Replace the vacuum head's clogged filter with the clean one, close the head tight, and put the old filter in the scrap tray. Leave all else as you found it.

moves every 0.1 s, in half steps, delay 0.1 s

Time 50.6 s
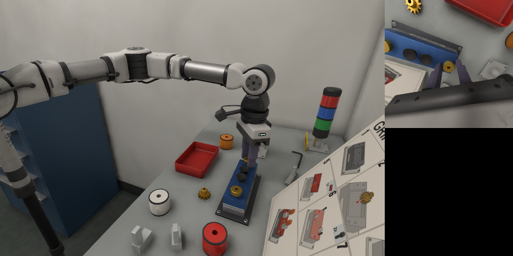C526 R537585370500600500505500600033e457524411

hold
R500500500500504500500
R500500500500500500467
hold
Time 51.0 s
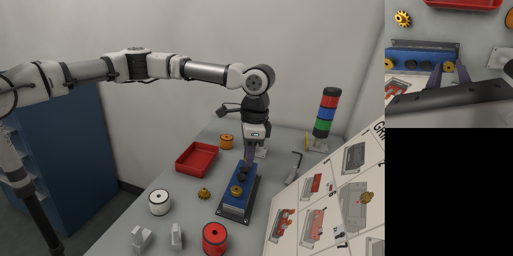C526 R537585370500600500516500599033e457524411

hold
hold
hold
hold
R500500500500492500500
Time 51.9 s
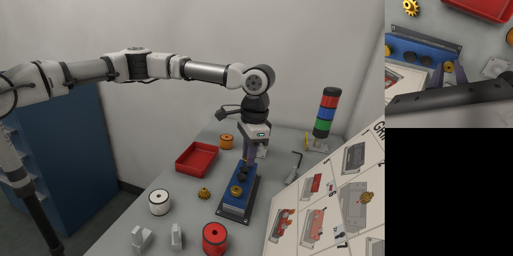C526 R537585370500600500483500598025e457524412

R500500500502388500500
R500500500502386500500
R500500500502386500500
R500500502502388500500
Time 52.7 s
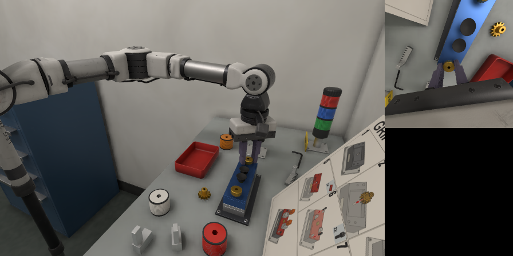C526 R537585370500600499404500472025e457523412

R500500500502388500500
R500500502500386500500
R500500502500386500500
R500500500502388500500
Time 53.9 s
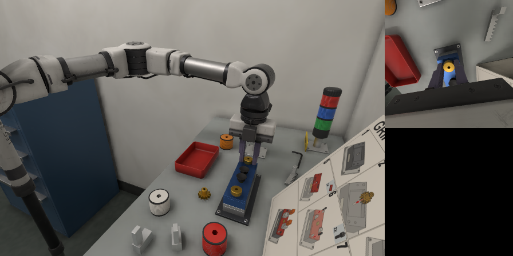C526 R537585370500600499594500466025e457520411

R500500500502388500500
R500500500502394500500
R500500500500432500500
hold
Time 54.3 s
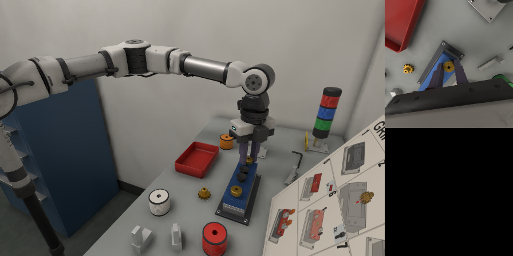C526 R537585370500600500589500545025e457519411

hold
R500500500500500500500
hold
R500500500500500500515
R500500500500500500508
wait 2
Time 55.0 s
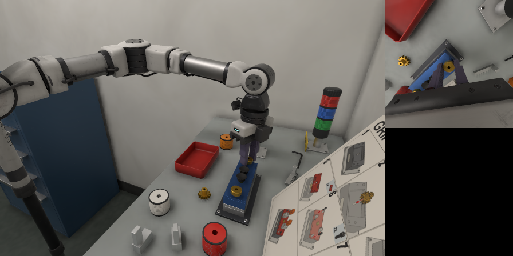C526 R537585370500600500584500555025e457518411

hold
hold
R500500500500508500500
R500500500500546500500
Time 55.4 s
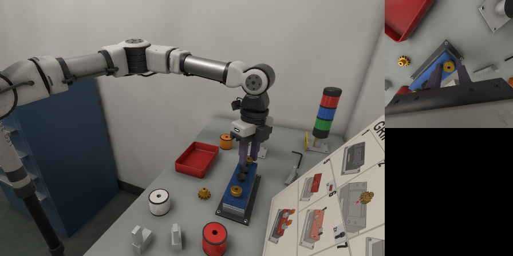C526 R537585370500600500584500554033e457518411

R500500500500588500500
R500500500500608500500
R500500500500612502500
R500500500500614502500
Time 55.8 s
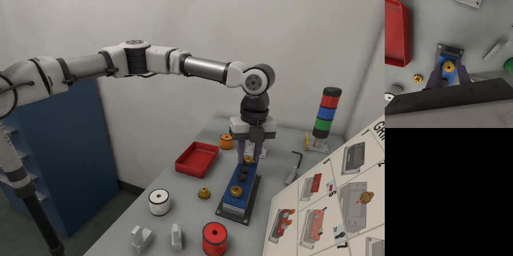C526 R537585370500600500599500483033e457519411

R500500500500614500500
R500500500498614500500
R500500500498612500500
R500500500500612500500
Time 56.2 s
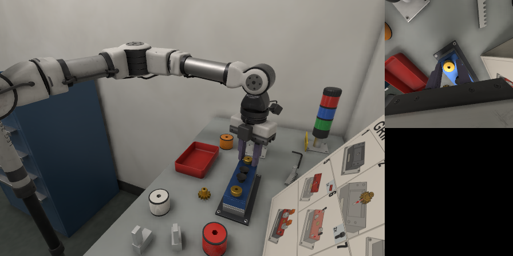C526 R537585370500600499561500421033e457520411

R500500500500612500500e500510500
R500500500500614500500
R500500500500614500500
R500498500500612500500
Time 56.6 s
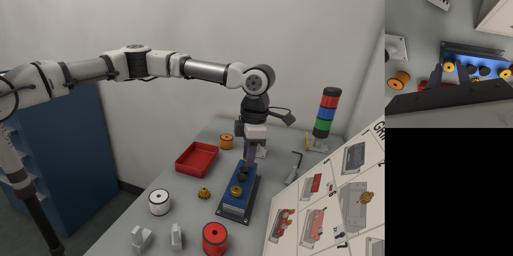C526 R537585370500600500482500402033e457522411

R500500500500612502500
R500502500500612502500
R500502500498614500500
R500500500498614500500
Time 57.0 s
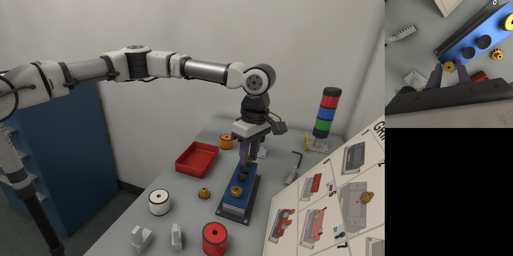C526 R537585370500600500410500456033e457523411

R500500500500612500500
R500500500500612500500
R500500500500614500500
R500500500500614500500
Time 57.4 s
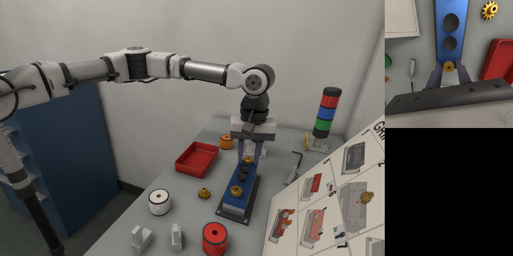C526 R537585370500600500404500527033e457523412

R500500500500612502500
R500500500500612502500
R500500500500606500500
R500500500500566500500
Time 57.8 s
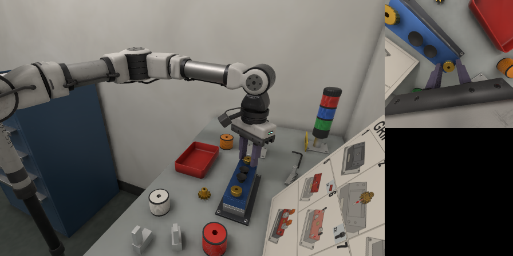C526 R537585370500600500456500590033e457524411

R500498500500524500500
hold
R500500500500500500467
hold
hold
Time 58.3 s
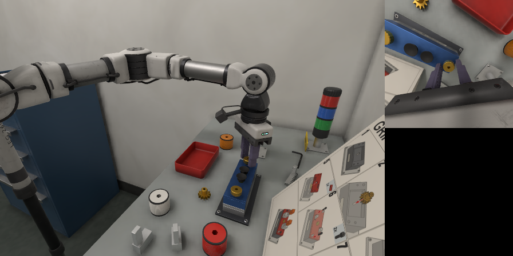C526 R537585370500600500474500597033e457524411

hold
hold
hold
R500500500500492500500
R500500500500454500500
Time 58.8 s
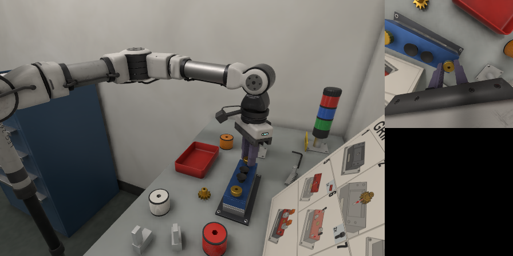C526 R537585370500600500474500597024e457524411

R500500500500412500500e502504500
R500500500500390500500
R500500500500386500500
R500500500502388500500
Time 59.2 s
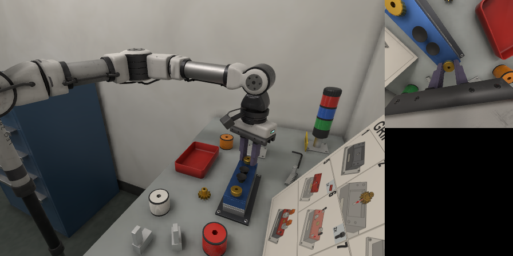C526 R537585370500600499421500561024e457524412

R500500500502388500500
R500500500502386500500
R500500500500386500500
R500500500500388500500
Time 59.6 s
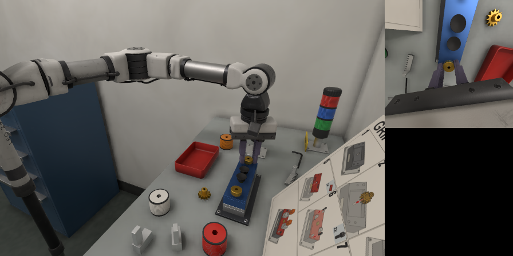C526 R537585370500600500402500482024e457523412

R500500500502388500500
R500500500502386500500
R500500500500386500500
R500500500500388498500
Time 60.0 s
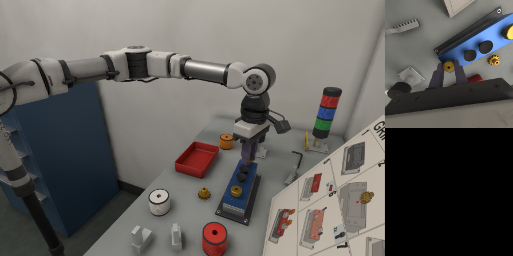C526 R537585370500600500439500421024e457523411

R500500500502388498500
R500500500502386500500
R500500500502386500500
R500500502502388500500
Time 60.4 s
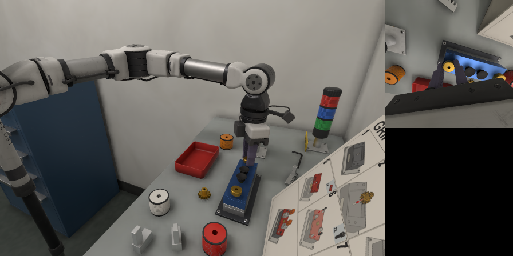C526 R537585370500600499528499404024e457521411

R500500502502388500500
R500500500502386500500
R500500500502386500500
R500500500502388500500
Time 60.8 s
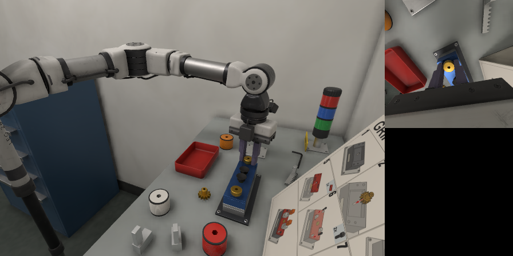C526 R537585370500600499590500456024e457520411

R500500500502388500500
R500500502502386500500
R500500502500394500500
R500500502500434500500
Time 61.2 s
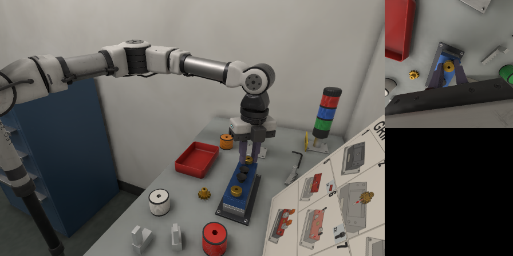C526 R537585370500600500593500537024e457518411

R500500500502476500500
hold
R500500500500500500500
R500500502500500500514
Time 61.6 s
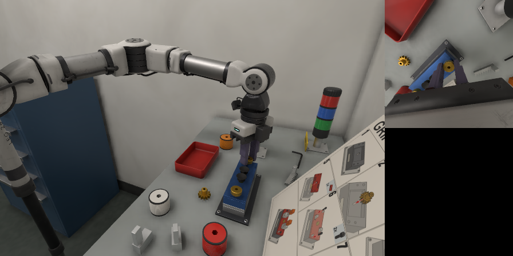C526 R537585370500600500584500555024e457518411

R500500502500500500509
hold
hold
R500500498500508500500
R500500498500546500500
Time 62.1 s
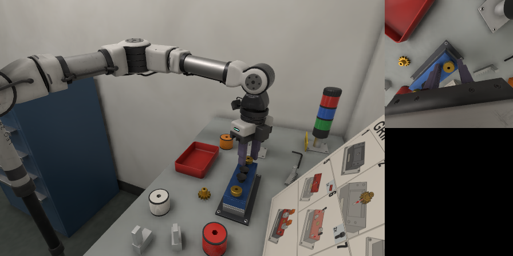C526 R537585370500600500584500555038e457518411

R500500500500588500500
R500500500500608500500
R500500500500612500500
R500500500500614500500
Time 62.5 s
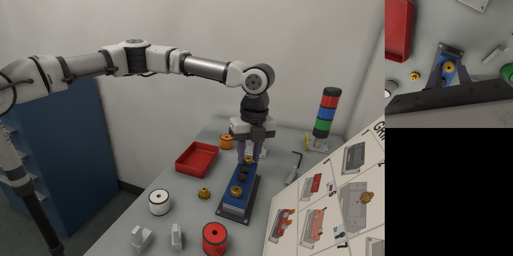C526 R537585370500600500600500504033e457519411

R500500500500614500500
R500500500500612500500
R500500500500612502500
R500500500500614502500
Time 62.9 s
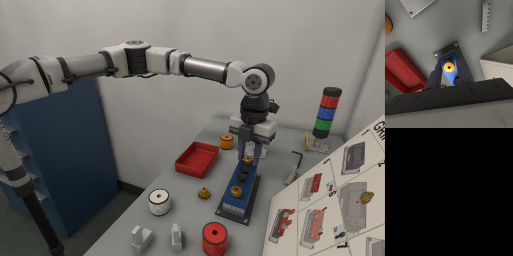C526 R537585370500600500570500428033e457520411

R500500500500614500500e500514502
R500500500498612500500
R500500500498612500500
R500500500500614500500
